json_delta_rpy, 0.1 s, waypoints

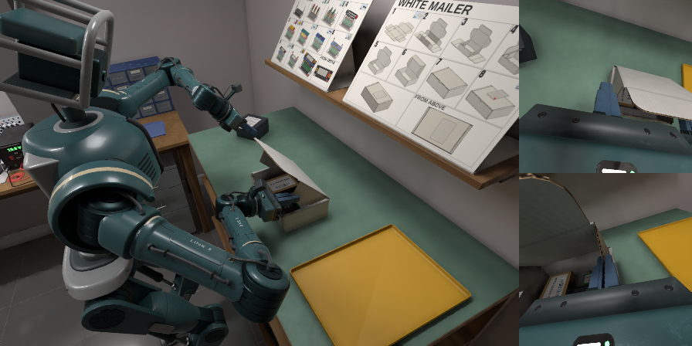R 490 -147 123, 97 -3 -22, -4 -100 -4, 2. L 477 118 222, 68 0 -74, 1 -100 1, 0. Base. Camera 179 -697 703, 28 74 -61, 91 -41 -8

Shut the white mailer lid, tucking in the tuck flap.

{"right": {"position": {"x": 3.7, "y": 0.6, "z": -2.6}, "rotation": {"roll": 0.1, "pitch": 0.6, "yaw": 0.5}, "grip": 0.00}, "left": {"position": {"x": -8.2, "y": -29.8, "z": 42.3}, "rotation": {"roll": 0.0, "pitch": 17.7, "yaw": 0.0}}, "base": {"forward": 0.1, "left": 0.1, "turn_left": 0.0}}
